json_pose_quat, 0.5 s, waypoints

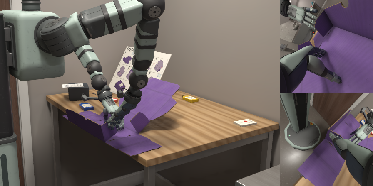R 306 -194 830, -14 -36 -92, -11 93 -34, 24, tips 47 87 62, 23 121 81, 4 127 87, -16 121 82. L 376 20 772, 7 -3 -100, -5 100 -3, 81, tips 13 11 103, 18 -89 104, 3 -90 105, -10 -90 102. Base. Camera -357 -1296 1307, 54 81 -25, 83 -55 1
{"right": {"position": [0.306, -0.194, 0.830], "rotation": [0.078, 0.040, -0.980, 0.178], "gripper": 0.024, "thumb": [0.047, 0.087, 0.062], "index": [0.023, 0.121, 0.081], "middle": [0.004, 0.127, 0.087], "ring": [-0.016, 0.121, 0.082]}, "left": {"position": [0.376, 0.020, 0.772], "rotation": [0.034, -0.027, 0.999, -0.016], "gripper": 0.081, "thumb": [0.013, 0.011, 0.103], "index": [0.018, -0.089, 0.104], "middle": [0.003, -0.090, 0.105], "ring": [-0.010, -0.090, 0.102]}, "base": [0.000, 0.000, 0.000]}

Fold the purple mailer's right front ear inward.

{"right": {"position": [0.255, -0.151, 0.836], "rotation": [0.123, 0.009, -0.972, 0.199], "gripper": 0.025, "thumb": [0.047, 0.088, 0.063], "index": [0.022, 0.121, 0.081], "middle": [0.003, 0.129, 0.085]}, "left": {"position": [0.373, 0.023, 0.760], "rotation": [0.028, -0.022, 0.999, -0.009], "gripper": 0.073, "thumb": [0.012, -0.003, 0.106], "index": [0.018, -0.089, 0.105], "middle": [0.005, -0.089, 0.107], "ring": [-0.010, -0.091, 0.102]}}
